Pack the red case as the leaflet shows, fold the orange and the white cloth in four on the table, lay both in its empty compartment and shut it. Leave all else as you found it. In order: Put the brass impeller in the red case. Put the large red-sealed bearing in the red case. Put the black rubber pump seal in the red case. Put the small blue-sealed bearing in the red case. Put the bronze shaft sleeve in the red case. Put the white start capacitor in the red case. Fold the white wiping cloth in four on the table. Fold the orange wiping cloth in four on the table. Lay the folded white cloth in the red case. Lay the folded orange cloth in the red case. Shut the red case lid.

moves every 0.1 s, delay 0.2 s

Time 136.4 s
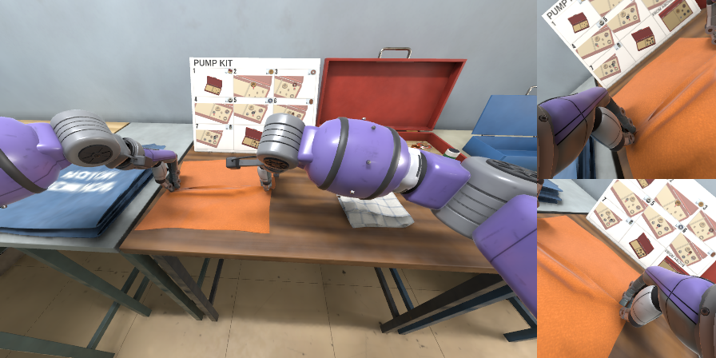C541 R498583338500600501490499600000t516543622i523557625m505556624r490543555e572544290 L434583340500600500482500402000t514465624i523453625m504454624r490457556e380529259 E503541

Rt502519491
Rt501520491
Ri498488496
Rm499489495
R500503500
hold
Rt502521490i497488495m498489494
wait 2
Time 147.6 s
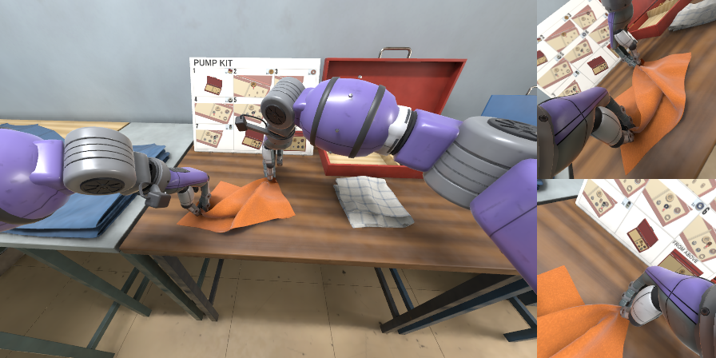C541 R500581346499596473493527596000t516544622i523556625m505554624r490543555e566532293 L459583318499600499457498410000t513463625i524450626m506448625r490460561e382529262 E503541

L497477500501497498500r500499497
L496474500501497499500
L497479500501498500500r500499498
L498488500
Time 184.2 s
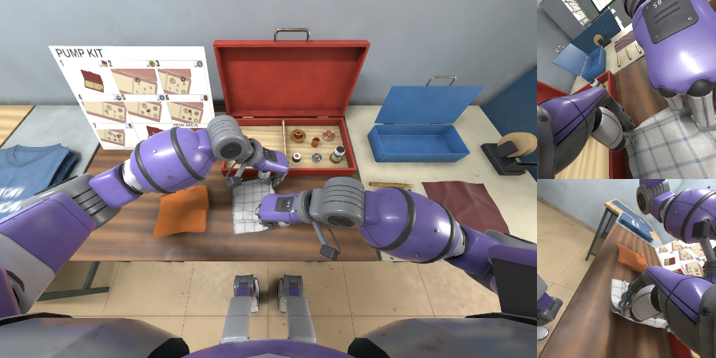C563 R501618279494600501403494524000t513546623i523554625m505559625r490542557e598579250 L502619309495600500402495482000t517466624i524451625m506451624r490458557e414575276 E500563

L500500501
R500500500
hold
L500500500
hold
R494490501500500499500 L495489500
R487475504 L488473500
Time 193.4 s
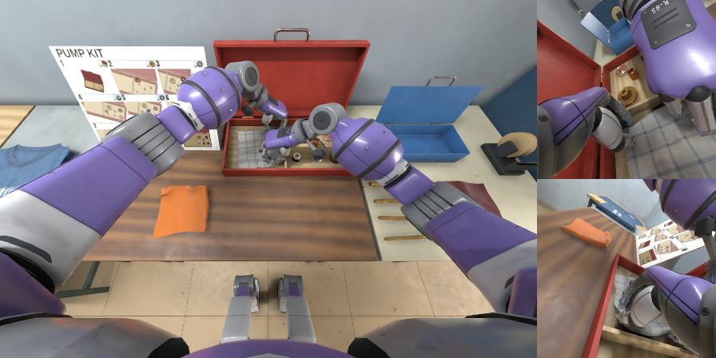C563 R503622331490600500403490521015t515533624i524563625m506563625r490541563e579580273 L503622361489599500403489480016t515469624i524438626m506439625r490459563e445562298 E500563

Lm500497501
hold
Lm500496501
hold
Lm500495501
R500499500i500501500 L501500500
R500486500t500498500i500502500m500502500 L500486499t500502500i500498500m500493501
R499468499 L500467498m500492501
R492461491 L491459491501499500500i500499500m500497500
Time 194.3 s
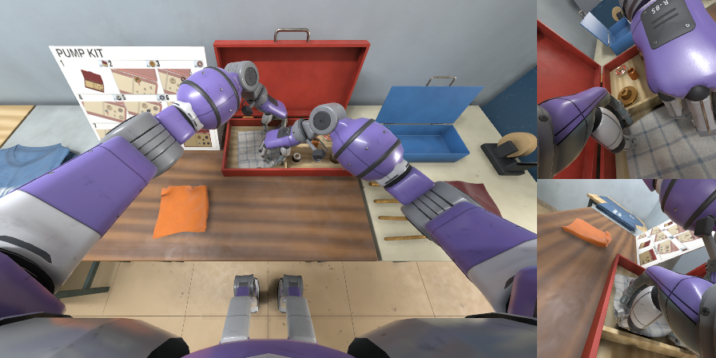C563 R503622331490600500403490521020t515529625i523564625m506565625r490541566e579580273 L503622361489599500403489480020t515471624i523435626m506437625r490460566e445562298 E500563

R483466481500499500500 L480465480m500502500e459496494
R474476472 L471478471500499499500e451501486
R468490466500498499500 L466492465499498498500
R466499463500497499500 L464500462m500501499
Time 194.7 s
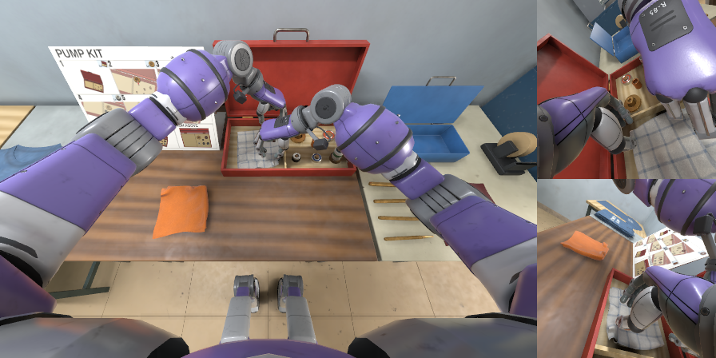C563 R499608327490599500403490520024t515527625i523566625m506567625r490541566e580577275 L498607357489599501403490478025t515472624i523434626m506431626r490460566e433560297 E500563

R466500463 L463501461499498499500
R466500463500498500500 L463502461499498499500
R465500463500498499500 L463502461499498499500
R465501463500498499500 L464502462499498499500
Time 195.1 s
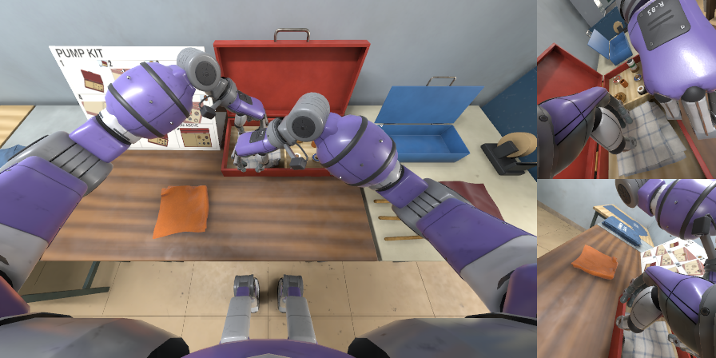C563 R485605312491600500402491518024t515527625i523566625m506567625r490541566e574581275 L483605341491600501403492476024t515472624i523434626m506433625r490460566e412563286 E500563

R465501463500498500500 L463502462499498499500
R467504464500498500500 L464504463499498499500
R467508464500497499500 L465508463499498499500
R470512469 L469513467499498499500
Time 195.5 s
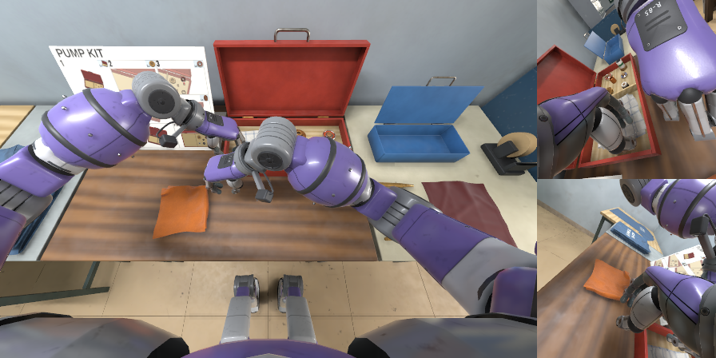C563 R469606295492600500401492515024t515527625i523566625m506567625r490541566e563587273 L467606324493600501404493473024t515472624i523434626m506433625r490460566e394561269 E500563

R475516474500499500500 L473517473500498499500
R481517480500499500500 L479519479
R487515486500499500500 L486516486
R492510493500499500500 L491511492
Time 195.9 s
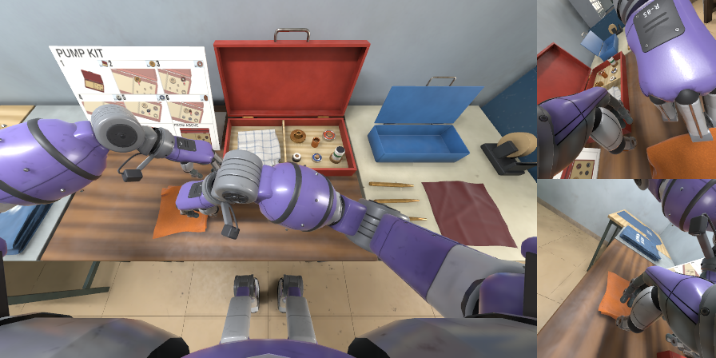C563 R456611281493600500401493512024t515527625i523566625m506567625r490541566e552591269 L454611309494600500405495470024t515472624i523434626m506433625r490460566e381553252 E500563

R497504497
hold
hold
hold
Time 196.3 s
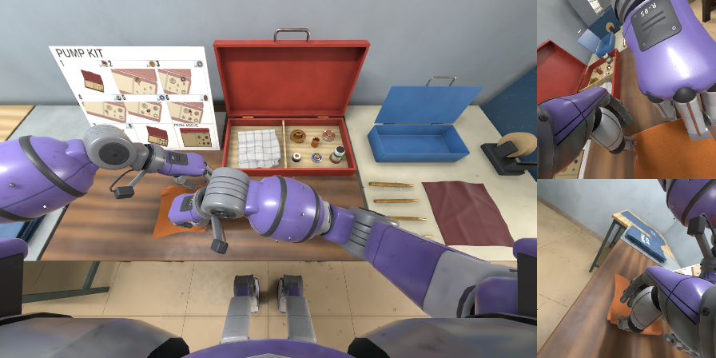C563 R452615277494600500401494510024t515527625i523566625m506567625r490541566e549593266 L449615305494600500405495469024t515472624i523434626m506433625r490460566e379550248 E500563

hold
R499510502 L499510499500499499500
R498519504500501499500 L499519499499499498500
R498522504 L499521499
R498519502500500499500 L499518500
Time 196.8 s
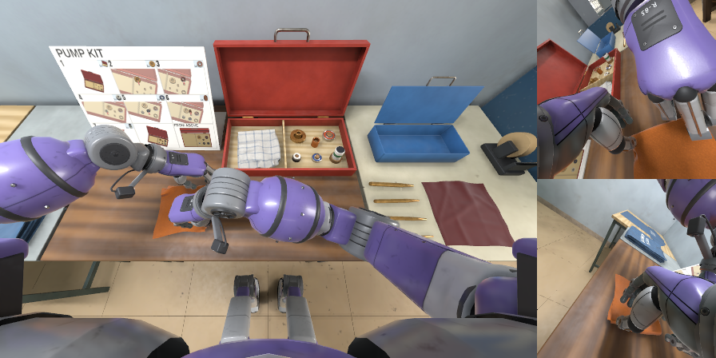C563 R452617278493600500401494510024t515527625i523566625m506567625r490541566e549593266 L449617305495600500405495469024t515472624i523434626m506433625r490460566e379551248 E500563

R499515501 L500515499
R500510500 L500510500
R500506500 L499505500
hold
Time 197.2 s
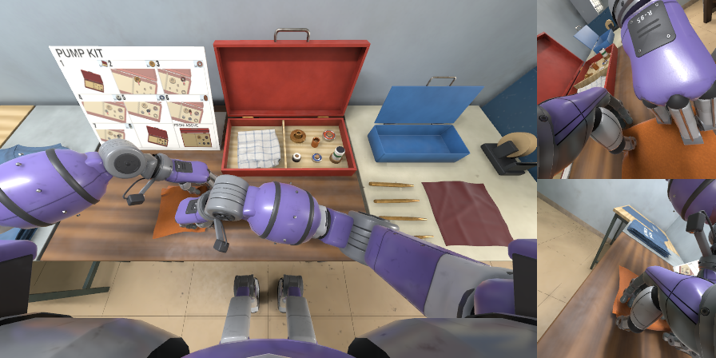C563 R451625279495600500401495511024t515527625i523566625m506567625r490541566e549594264 L449625305496600499405496469024t515472624i523434626m506433625r490460566e381554248 E500563

hold
hold
R500500500 L500501500
R500502500 L500502500
R500504500 L500503500
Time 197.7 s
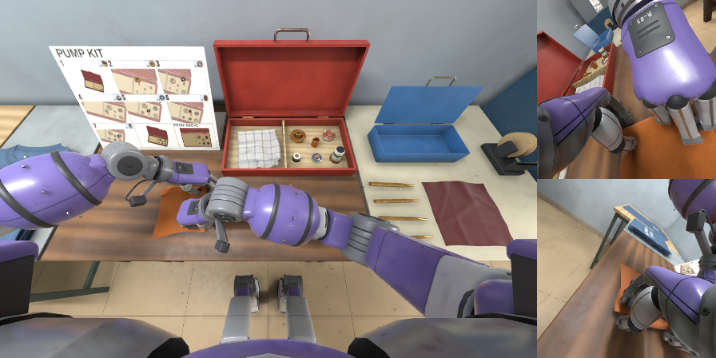C563 R451627279495600500401495511024t515527625i523566625m506567625r490541566e549594264 L449627305496600499405496469024t515472624i523434626m506433625r490460566e381555248 E500563

R500504500 L500504500
R500504500i500501500 L500504500
R500504500 L500504500
R501504500
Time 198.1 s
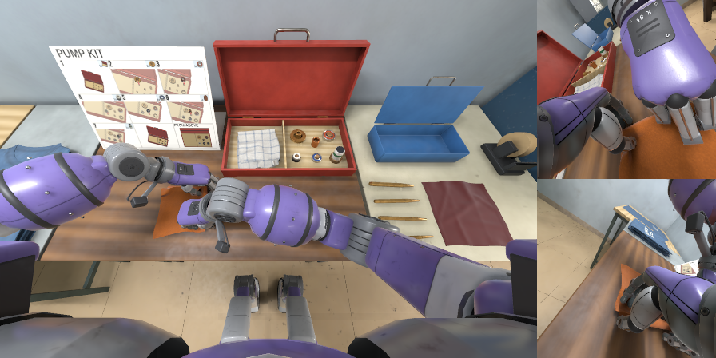C563 R451628279495600500401495511023t515527625i523565625m506566625r490541566e549594264 L449628305496600499405496469024t515472624i523434626m506433625r490460566e381556248 E500563

Ri501502501
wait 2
R501504500t500506500i500497501m500496501 L500504500t500495500i500505500m500504500
R503504500i500496501 L502504501
R504504499t500506500i500495500m500495500 L503503501t500494500i500506500m500504500
R506505499t500506499i500493499m500494499 L503503501t500500499i500506499m500504500
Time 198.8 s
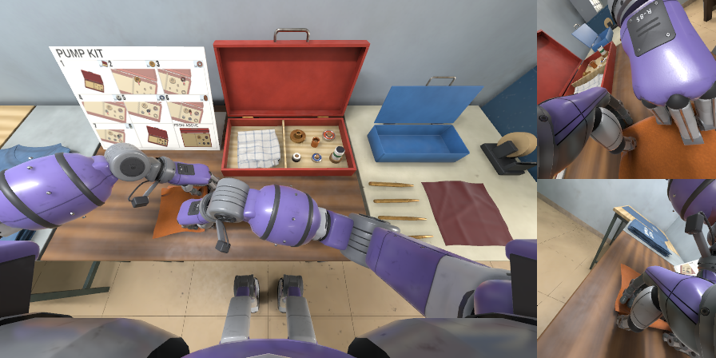C563 R451627279494600500401494511019t515530625i524564626m506565626r490541566e549594264 L449628305496600499405496469022t515472625i524436626m506435625r490460566e381556248 E500563

R506505500i500493499m500494499 L504503501500501499500i500506499m500504500
R506505500t500505500i500499500m500494500 L504503501i500505500m500505500
R506505499m500495500 L503503502i500504500m500505500
R506505499t500505500m500494500 L503503502t500499500i500504500m500505500
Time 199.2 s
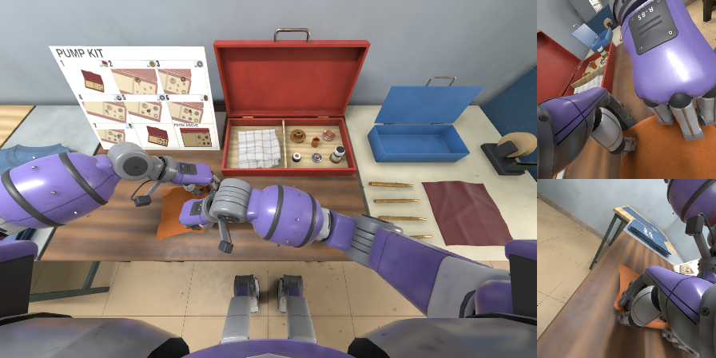C563 R452627279494600500401494511009t515535624i524560626m506559625r490541566e551594263 L451628305496600499405496469017t515474624i524444625m506440625r490460566e382557249 E500563

R505505499t501507499m500499499 L503503501i500505500m500505500
R504505499t501508500m500499499 L502503501i500505500m500505500
Rt501508499 L501502501i500505499m500505500
Rt501507499 Li500504499m500505500
